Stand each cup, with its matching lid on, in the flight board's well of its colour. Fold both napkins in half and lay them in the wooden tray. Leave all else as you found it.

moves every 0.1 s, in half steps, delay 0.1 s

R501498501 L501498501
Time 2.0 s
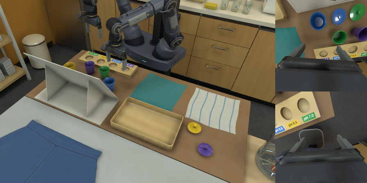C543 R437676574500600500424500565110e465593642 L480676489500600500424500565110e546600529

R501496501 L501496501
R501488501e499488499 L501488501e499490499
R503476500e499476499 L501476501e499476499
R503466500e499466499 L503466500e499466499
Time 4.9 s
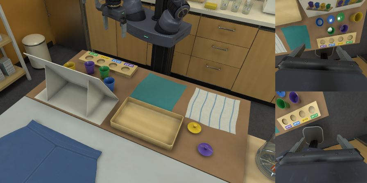C543 R437626574500600500424500565110e465543642 L480627489500600500424500565110e546550529

hold
E510498
E534495
E559491
E573489
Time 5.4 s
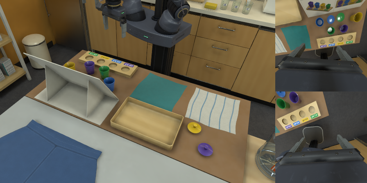C543 R437626574500600500424500565110e465543642 L480627489500600500424500565110e546550529

E563490
hold
hold
hold
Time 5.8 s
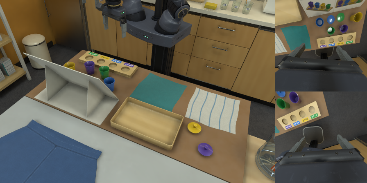C543 R437626574500600500424500565110e465543642 L480627489500600500424500565110e546550529

hold
hold
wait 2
B501502501
B504508503
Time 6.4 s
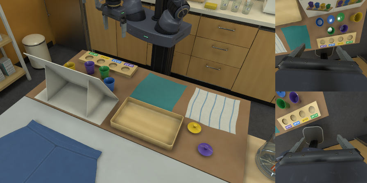C543 R437626574500600500424500565110e465543643 L480627489500600500424500565110e546550529

B507517507
B511526512
B516535516
B519543518
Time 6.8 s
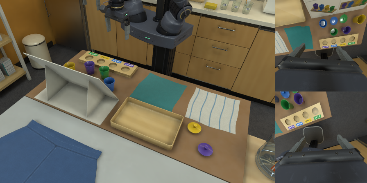C543 R441626565500600499423501563110e468543634 L486626482500600500423501563110e551551522

B521550521
B523554524
L503498503 B526559526
B526561526
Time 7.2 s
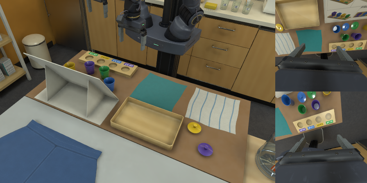C543 R454626538500600500419500558110e477543609 L505626458500600500419500558110e567550503

R503500501 B526561527
B526561527
B525558526
B523554523
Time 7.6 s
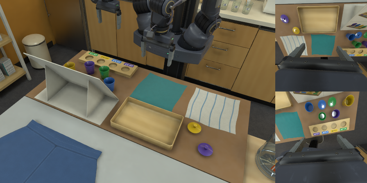C543 R477626501500600500414500550110e494543570 L534627426500600500414500551110e595550474

B521548521
B519543519
B515534515
B511525511
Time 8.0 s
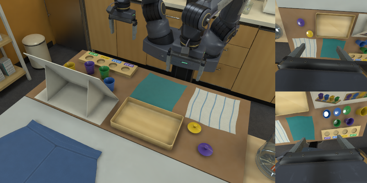C543 R494626477500600500411500545110e506543549 L556627405500600500411500545110e612550459

B507516507
B503507503
hold
hold
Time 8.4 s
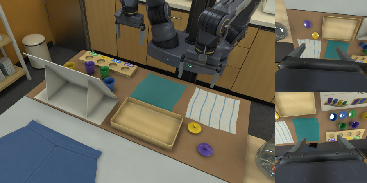C543 R500626471500600500410500543110e509543545 L563627400500600500410500544110e616550456

R488510511
R475524517500502500500
R463534526500514500500
R452542534500524500500
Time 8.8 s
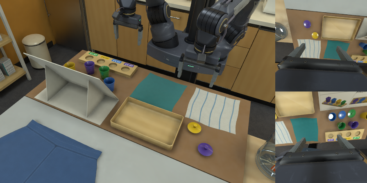C543 R496629473500600500410500544110e509543545 L562627400500600500410500544110e616550456

R445548540500530500500
R441550541500534502495
R435548542500536502500
R429544543500536500490
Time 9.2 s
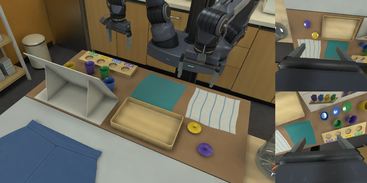C543 R482641482500600500424500565109e507543545 L562627400500600500410500544110e616550455

R430540545500536500500
R430538545498536502495
R432536545498534502500
R432538545500534500495
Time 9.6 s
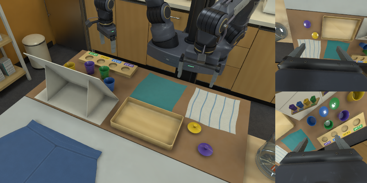C543 R468649490500600500442500581095e504545543 L562627400500600500410500544110e616550455

R432540545500534500500
R434544544500534502496
R436548544500536502500
R439550541500534500500
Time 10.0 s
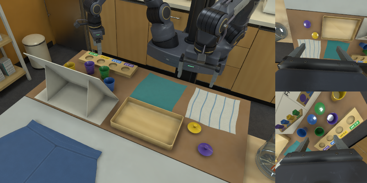C543 R453659500500600500466500594086e497548539 L562627400500600500410500544110e616550455

R446550536500532500500
R455550530500528502500
R466550523500516502500
R477548517
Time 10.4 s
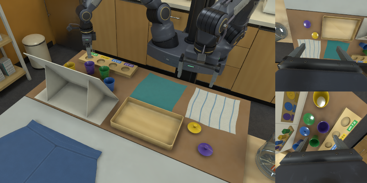C543 R440670508500600500489500599086e488555533 L562627400500600500410500544110e616550456

R489536508
R496522503
R502510502
R502502502
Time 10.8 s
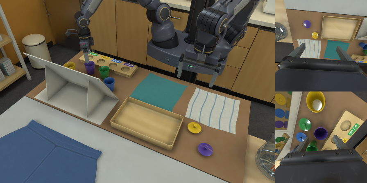C543 R437679510500600500491500600086e482560531 L562627401500600500410500544110e616550456

hold
R502498502500502500500
hold
hold
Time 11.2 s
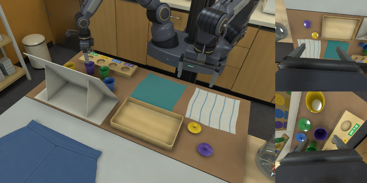C543 R437679510500600500492500600086e482560531 L562627401500600500410500544110e616550456

hold
hold
R506496499
hold
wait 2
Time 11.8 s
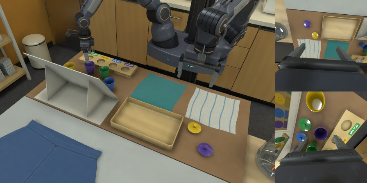C543 R437679510500600500492500600086e482560531 L562627400500600500410500544110e616550456

R502520502
R504544501
R504560499
R504566499
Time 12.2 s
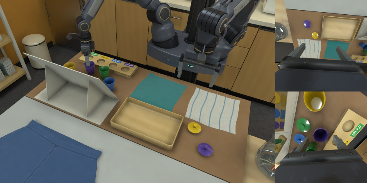C543 R437686510500600500492500600086e480562529 L562627401500600500410500544110e616550456

R504554501
R502534502
R502516500
hold
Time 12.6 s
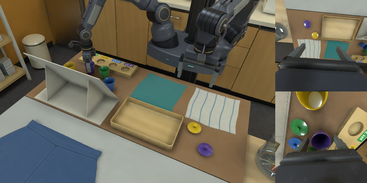C543 R437697510500600500492500600086e474570526 L562627401500600500410500544110e616550456

R504498501
R504498501500500500471
R502498502
hold
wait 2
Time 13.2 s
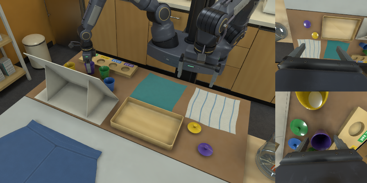C543 R437697510500600500492500600085e474570526 L562627401500600500410500544110e616550456

hold
hold
hold
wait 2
R502478502
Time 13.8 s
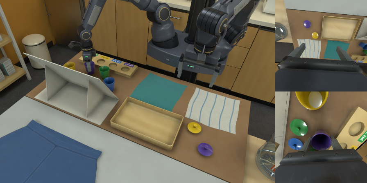C543 R437697510500600500492500600061e474570526 L562627401500600500410500544110e616550456

R507460503
R527450511500508502500
R551448518500518502500
R573454526500526500500
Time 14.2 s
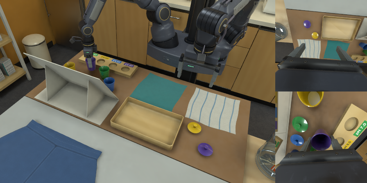C543 R441689512500600500497500600061e478565528 L562627401500600500410500544110e616550456

R586464531500528500500
R594476532500528500500
R595484523500528500500
R597494504500528498500
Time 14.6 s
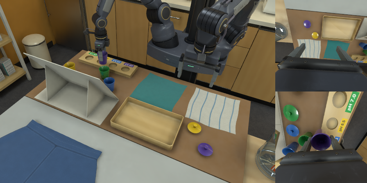C543 R460682518499600500518500598061e490554532 L562627401500600500410500544110e616550456

R596498488500528498500
R594498481500528500500
R588498482500524500500
R574502485500516500500
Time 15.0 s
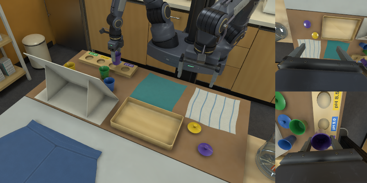C543 R480682515499600500538501593061e499548529 L562627400500600500410500544110e616550455

R559508488
R539514492
R520516498
R508510500
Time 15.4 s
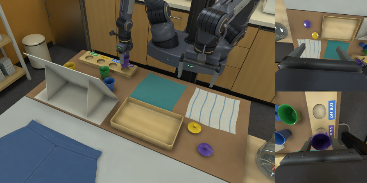C543 R491684512499600500542500591061e502548522 L562627400500600500410500544110e616550455

hold
R502498502500500500500
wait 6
R500500500
hold
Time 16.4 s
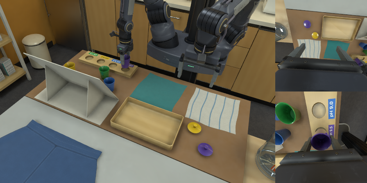C543 R492685512500600500542500591061e501549521 L562627400500600500410500544110e616550455

R500498502
R500498502
hold
R500500500
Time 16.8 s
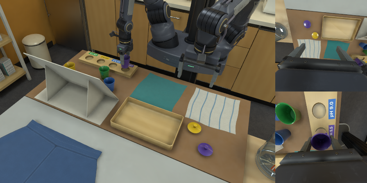C543 R491685512500600500542500591061e501549521 L562627400500600500410500544110e616550455

R502514502
R504528501
R502530502
R500526500
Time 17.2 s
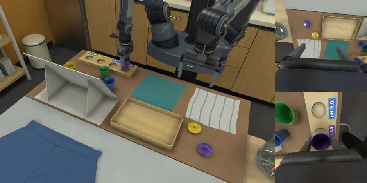C543 R492689512500600500542500591061e498552517 L562627400500600500410500544110e616550455

R502522502
R502518502
R502510502
hold
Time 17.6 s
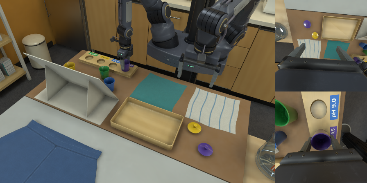C543 R492694512500600500542500591061e493557513 L562627400500600500410500544110e616550456

hold
R502498502
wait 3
R500498502500500500517
hold
hold
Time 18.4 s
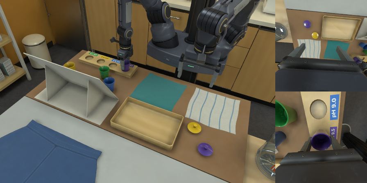C543 R492694512500600500542500591061e493557513 L562627400500600500410500544110e616550456

hold
R502500500
hold
hold
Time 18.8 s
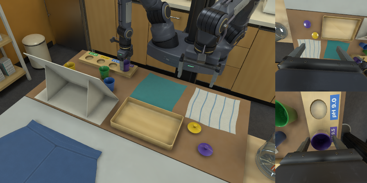C543 R492694512500600500542500591078e493557513 L562627400500600500410500544110e616550456

hold
hold
hold
R501498504
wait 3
R502480502
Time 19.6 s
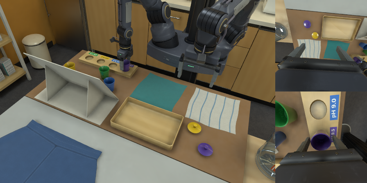C543 R492694513500600500542500591078e493557513 L562627400500600500410500544110e616550456

R504458499
R502448500
R499448494
R488456474
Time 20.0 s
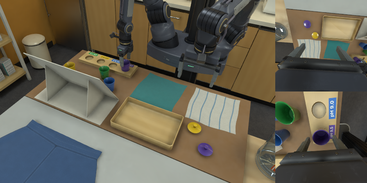C543 R492686512500600500542500591078e500551519 L562627401500600500410500544110e616550456

R476466452500500500503
R469480439
R468490435500500500504
R472498444
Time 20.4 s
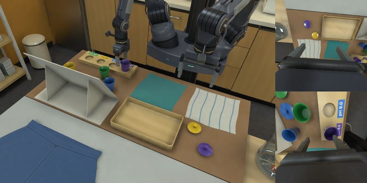C543 R486680501500600500542500591082e506547521 L562627400500600500410500544110e616550455

R476500452
R478494452
R475486446500500500504
R468484435
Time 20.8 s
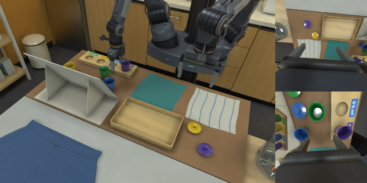C543 R480679489500600500543500590086e505550514 L562627400500600500410500544110e616550456

R465488430
R468494435
R476502452
R484510471
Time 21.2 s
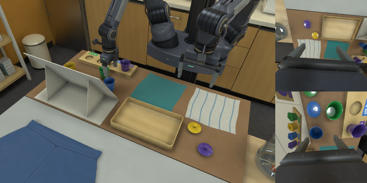C543 R473677475500600500543499591086e504553508 L562627400500600500410500544110e616550456

R493514485
R498508492
hold
R500498502
